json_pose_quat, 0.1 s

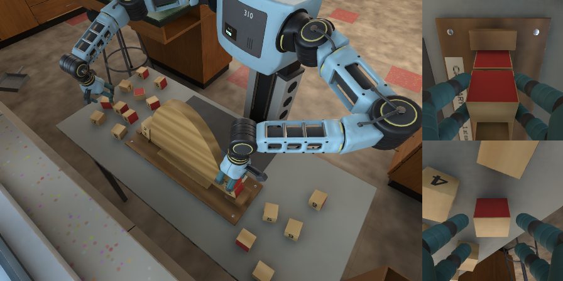R 550 -345 824, -21 -28 -94, 79 -61 0, 48, tips 19 -32 131, 19 32 131, -19 33 131, -19 -33 131. L 382 294 857, 1 -8 -100, 97 25 -1, 40, tips 18 28 131, 19 -28 131, -19 -28 131, -19 28 131. Base. Camera 648 552 1520, -36 -49 -79, -80 60 -1
{"right": {"position": [0.550, -0.345, 0.824], "rotation": [0.079, 0.883, 0.434, -0.160], "gripper": 0.048, "thumb": [0.019, -0.032, 0.131], "index": [0.019, 0.032, 0.131], "middle": [-0.019, 0.033, 0.131], "ring": [-0.019, -0.033, 0.131]}, "left": {"position": [0.382, 0.294, 0.857], "rotation": [0.031, 0.612, 0.790, -0.029], "gripper": 0.040, "thumb": [0.018, 0.028, 0.131], "index": [0.019, -0.028, 0.131], "middle": [-0.019, -0.028, 0.131], "ring": [-0.019, 0.028, 0.131]}, "base": [0.000, 0.000, 0.000]}

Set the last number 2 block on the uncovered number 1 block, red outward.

{"right": {"position": [0.546, -0.352, 0.811], "rotation": [0.075, 0.885, 0.430, -0.163], "gripper": 0.049, "thumb": [0.019, -0.033, 0.131]}, "left": {"position": [0.382, 0.295, 0.851], "rotation": [0.032, 0.612, 0.790, -0.028], "gripper": 0.025, "thumb": [0.018, 0.022, 0.130], "index": [0.019, -0.018, 0.129], "middle": [-0.019, -0.018, 0.129], "ring": [-0.019, 0.018, 0.129]}}
